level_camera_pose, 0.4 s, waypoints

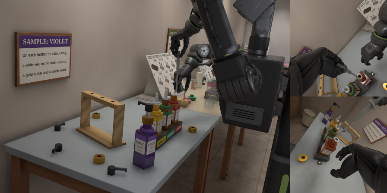R 197 278 1328, 0 100 0, -77 0 -63, 37, tips 13 15 104, 20 64 105, 5 64 105, -9 34 56, -18 33 50. L 151 113 1235, 0 100 0, 81 0 -58, 4, tips 13 -30 104, 20 -47 106, 4 -45 105, -8 -36 47, -18 -35 43. Base. Camera 1249, 2 24 97, 100 -9 0
R549569582500600500423500437037t500500500i500500500m500500500r500500500l500500500 L538528559500600500581500442004t500500500i500500500m500500500r500500500l500500500 B500500500

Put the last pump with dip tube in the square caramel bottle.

Ri500501499 L537530560500600500581500442000t503487495i497511496m501504498r500501501l501501501
